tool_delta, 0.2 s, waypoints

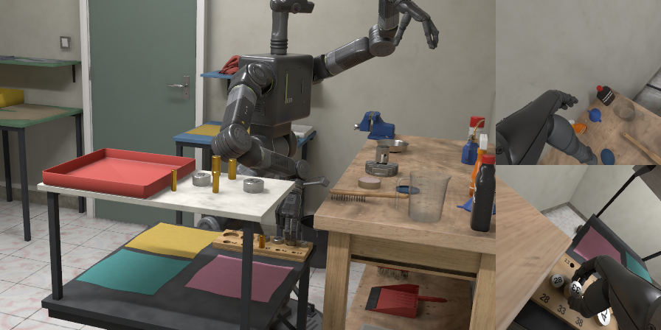R 168 714 1856, 0 100 0, -26 0 -97, 26, tips 15 25 124, 25 65 126, 7 66 125, -10 43 56, -22 42 51. L 539 87 1976, 0 100 1, -83 0 56, 96, tips 15 12 123, 21 -106 124, 4 -106 125, -13 -107 122, -28 -104 102. Base. Camera 767, 1 25 97, 100 -3 0

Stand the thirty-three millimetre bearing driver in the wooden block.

R500500502500500500484t501515496i498491497m499494498r500500500l500500500 L500500500 B500500500
